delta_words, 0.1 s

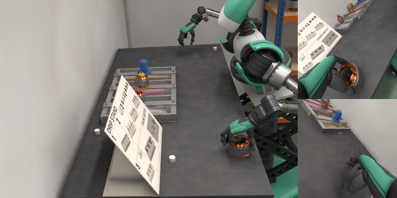R 190 759 2181, -2 100 2, -95 -1 -31, 42, tips 15 18 124, 23 76 126, 6 76 125, -10 40 66, -21 39 60. L 286 807 1123, 0 100 0, 88 0 -47, 90, tips 15 5 125, 23 -100 126, 6 -101 126, -10 -41 66, -21 -39 59. Base. Camera 845, -3 46 89, 100 7 0

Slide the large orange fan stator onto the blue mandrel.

R right 0 open 1t500500500i500500500m500500500r499500500l501500500 L left 1 tipaway 0 close 1t500505499i500506499m500504500r500501500l501500501 B500500500
